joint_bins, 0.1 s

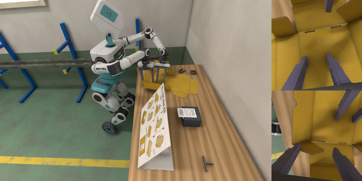R joints 115 29 -101 103 -73 85 -16, 436 -95 89, 8 0 -100, 100 -4 8, 85. L joints 110 21 -121 80 -41 50 -54, 528 0 19, 0 -51 -86, -100 2 -1, 49. Torso joints 237. Base. Camera 722 -1038 820, -30 70 -65, 94 34 -7

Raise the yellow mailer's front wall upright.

125 125 128 117 129 130 120 168 128 128 128 128 128 128 128 99 128 128 128 128
